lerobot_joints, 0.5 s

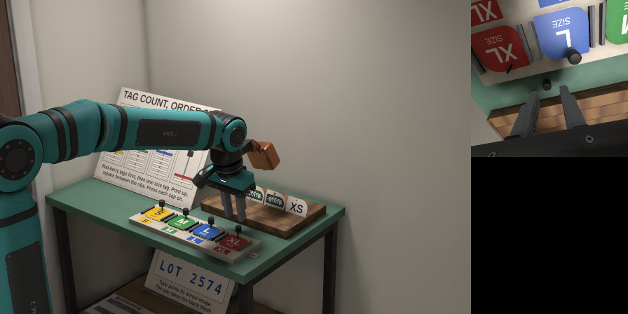R joints -7 -7 113 2 63 -4, 614 72 52, 18 5 -98, -18 98 2, 30. Camera -355 -1072 786, 60 71 -37, 76 -65 -2
{"j1.pos": -6.6, "j2.pos": -6.6, "j3.pos": 113.1, "j4.pos": 2.2, "j5.pos": 62.9, "j6.pos": -4.4, "grip.pos": 27}

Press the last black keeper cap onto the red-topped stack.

{"j1.pos": -6.4, "j2.pos": -5.8, "j3.pos": 113.0, "j4.pos": 1.4, "j5.pos": 62.5, "j6.pos": -4.7, "grip.pos": 27}
